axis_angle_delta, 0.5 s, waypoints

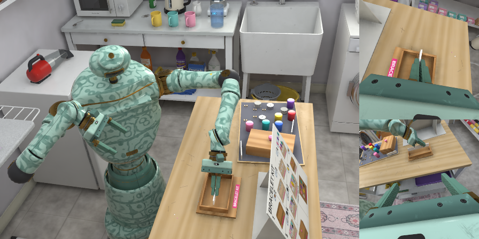R 398 -98 1101, 46 64 -62, 80 -60 -3, 110. L 663 168 928, 53 -41 -74, -62 -79 -1, 3. Base. Camera 1510 -267 2013, -74 28 -61, 42 91 -8

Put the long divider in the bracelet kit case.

right position: 0.0 0.0 0.0; rotation: 0.14 -0.98 0.14 0.1
left position: 0.0 0.0 -1.2; rotation: 0.49 0.87 0.02 1.4; gripper: 0.0
base: 0.0 0.0 0.0
